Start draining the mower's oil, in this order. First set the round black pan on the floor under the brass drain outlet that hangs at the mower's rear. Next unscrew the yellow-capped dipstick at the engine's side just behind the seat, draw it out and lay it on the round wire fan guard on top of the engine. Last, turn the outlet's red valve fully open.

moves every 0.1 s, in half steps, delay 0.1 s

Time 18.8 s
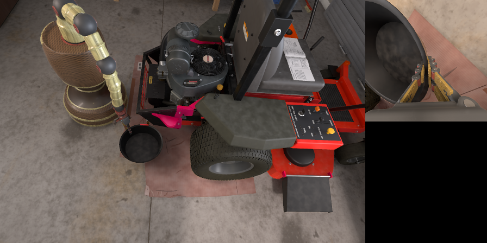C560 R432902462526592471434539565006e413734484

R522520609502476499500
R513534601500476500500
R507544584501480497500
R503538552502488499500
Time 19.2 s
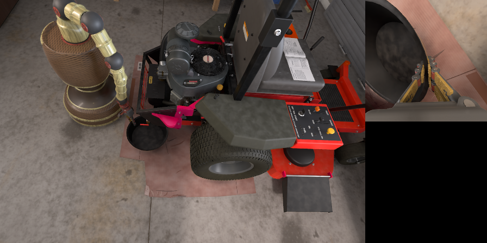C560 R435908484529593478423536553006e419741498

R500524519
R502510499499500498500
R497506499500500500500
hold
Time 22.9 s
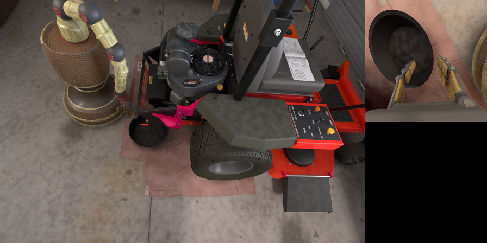C560 R432884490528594481419534547065e423713494

R491386497499494503500
R492384494499494503500
R493384492499494503500
R494384489497494503500
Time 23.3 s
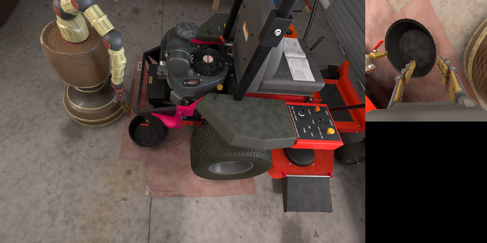C560 R430860489528594481416533544065e423689492

R494384489497494503500
R496384489499494503500
R498384488499492503500
R500384487497492503500
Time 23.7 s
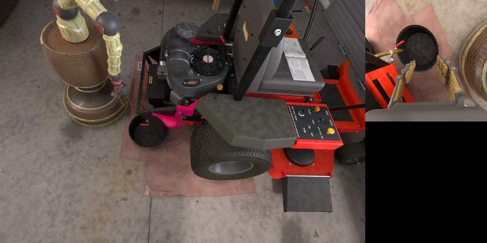C560 R429836486527594481414532539065e418664493

R501384489497492503500
R501384489499492503500
R501384491499492503500
R503382491496494501500
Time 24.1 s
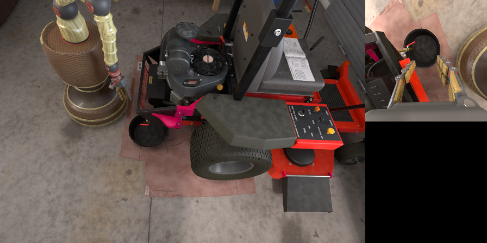C560 R429812484526595481411532533065e410640497

R506382492496492501500
R506384492496492501500
R508384491496492501500
R508382493496490499500
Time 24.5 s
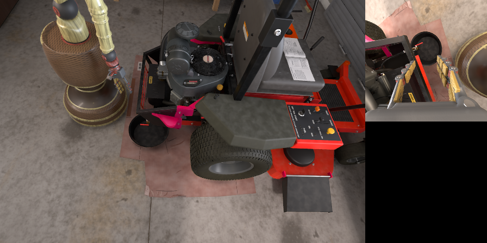C560 R430789482527594479409532528065e398618507

R514382491496490499500
R517384488496490499500
R528388484496490499500
R539390483496488499500
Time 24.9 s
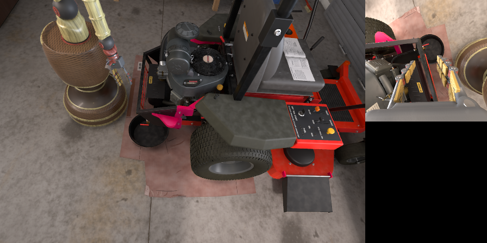C560 R433765480529593478408533520065e383601519

R550396479496486499500
R557402475493486498500
R569410473493484498500
R577418472493484498500
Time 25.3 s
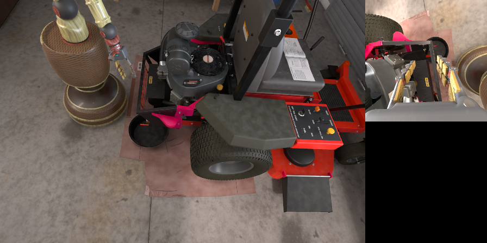C560 R444744476532592477407535509065e375593526

R585428471493484498500
R592436471494484496500
R597444474494484496500
R600452477494484496500
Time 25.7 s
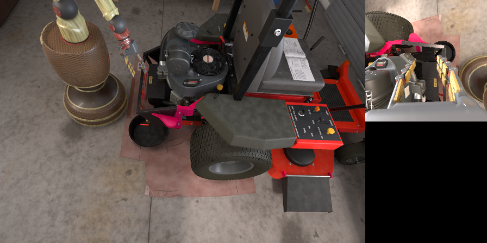C560 R463730470536591477407536497065e378593525

R603458480492484496500
R606462481494484496500
R606466483494484496500
R607470485496484495500
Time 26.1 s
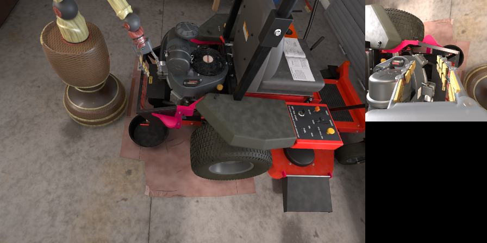C560 R486722466540589477408537485065e389596522

R609476491496484495500
R609480493498484494500
R611486497498484494500
R612488500497484492500
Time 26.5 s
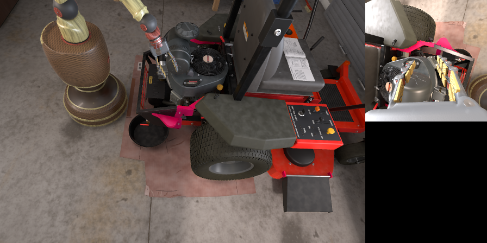C560 R509718464544588481412538473065e402602517

R611496505500484494500
R612500507502484493500
R611508509502484493500
R609514512502484493500
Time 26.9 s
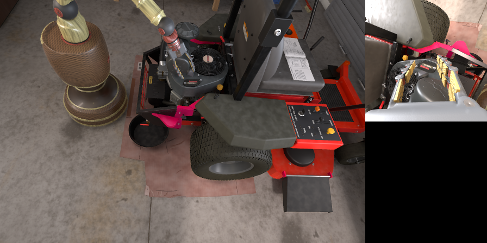C560 R534718465548586486416541464065e416613513

R607522517504484494500
R607526517504484494500
R604534520502484493500
R601540523502486493500
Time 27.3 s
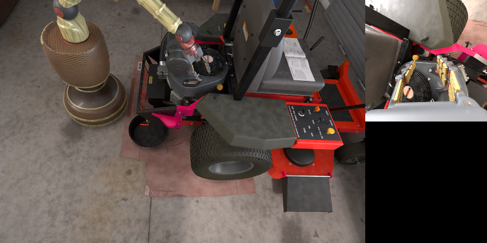C560 R557723468551586494422544455065e432629509

R595548525503486495500
R590554524501488496500
R582562525499488496500
R572564525499490496500
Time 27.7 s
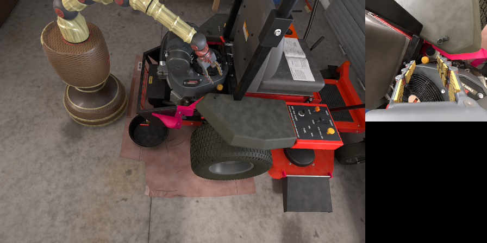C560 R577735473553585500427545448065e446652508

R548552518499494496500
R527532510499496496500
R510510505
hold
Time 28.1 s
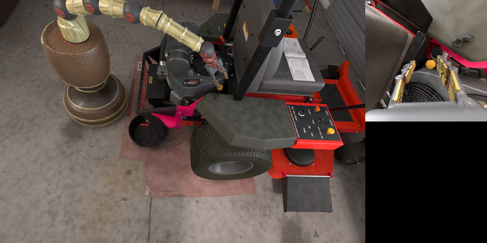C560 R587745476554584502431546444065e451666508

hold
hold
hold
hold
R495494504
